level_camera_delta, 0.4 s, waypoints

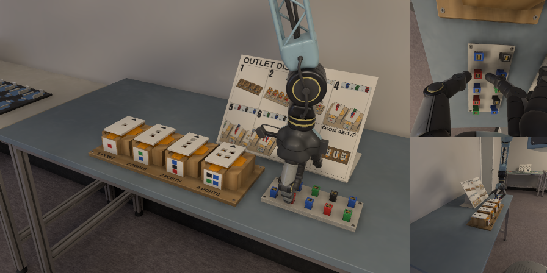R 221 528 754, 2 100 4, 49 -4 87, 29, tips 0 -28 176, 30 124 157, 0 25 178, -30 124 158. Camera 577, 1 46 89, 100 -1 0

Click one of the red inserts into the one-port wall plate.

R501509500500500500500t500500500i500500501m500501500r500501499
